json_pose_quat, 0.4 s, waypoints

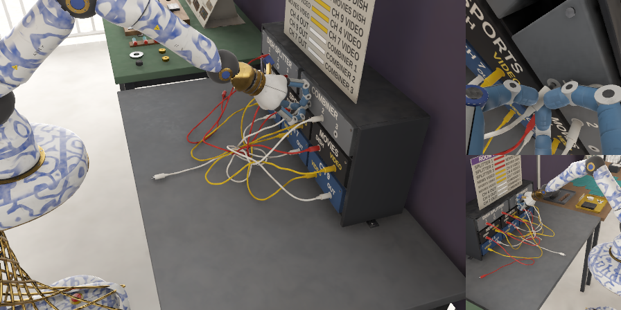R 769 -86 1030, 82 -2 -57, 27 -87 42, 9, tips 0 -15 132, 9 4 129, -12 6 133. Base. Camera 315 -970 1628, 23 76 -60, 96 -30 -1
{"arm": {"position": [0.769, -0.086, 1.030], "rotation": [0.127, 0.856, 0.225, 0.447], "gripper": 0.009, "thumb": [0.000, -0.015, 0.132], "index": [0.009, 0.004, 0.129], "middle": [-0.012, 0.006, 0.133]}, "base": [0.000, 0.000, 0.000]}

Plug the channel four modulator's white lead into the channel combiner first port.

{"arm": {"position": [0.770, -0.084, 1.037], "rotation": [0.146, 0.810, 0.212, 0.527], "gripper": 0.000, "thumb": [0.000, -0.007, 0.127], "index": [0.006, 0.003, 0.128], "middle": [-0.002, -0.001, 0.125]}}
